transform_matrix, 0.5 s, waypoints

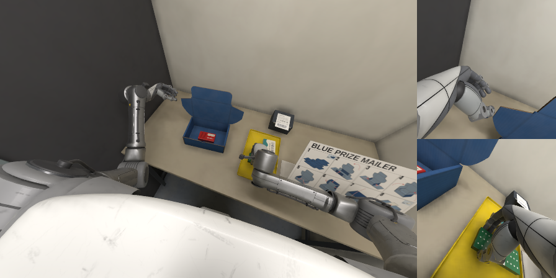R 513 -118 805, 2 0 -100, 100 -8 2, 51, tips 13 17 134, 24 83 135, 7 84 135, -11 83 132. L 670 379 982, 32 -75 -58, -92 -39 0, 30, tips 15 -28 134, 25 -74 135, 6 -74 135, -11 -74 131. Base. Head 16 57. Camera 123 21 1498, 53 16 -84, 28 -96 0
right matrix: 0.078 0.997 0.018 0.513 0.997 -0.078 -0.004 -0.118 -0.003 0.018 -1.000 0.805; gripper: 0.051; thumb: 0.013 0.017 0.134; index: 0.024 0.083 0.135; middle: 0.007 0.084 0.135; ring: -0.011 0.083 0.132
left matrix: 0.227 -0.919 0.322 0.670 -0.529 -0.395 -0.751 0.379 0.818 0.000 -0.576 0.982; gripper: 0.030; thumb: 0.015 -0.028 0.134; index: 0.025 -0.074 0.135; middle: 0.006 -0.074 0.135; ring: -0.011 -0.074 0.131
base: 0.000 0.000 0.000
head: 0.287 0.987

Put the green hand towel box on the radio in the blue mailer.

right matrix: 0.078 0.997 0.017 0.513 0.997 -0.078 -0.004 -0.118 -0.002 0.017 -1.000 0.844; gripper: 0.036; thumb: 0.014 0.032 0.132; index: 0.025 0.076 0.134; middle: 0.007 0.079 0.134; ring: -0.011 0.080 0.131
left matrix: 0.227 -0.919 0.323 0.669 -0.529 -0.395 -0.751 0.379 0.818 0.000 -0.576 0.982; index: 0.025 -0.073 0.135; middle: 0.006 -0.073 0.135
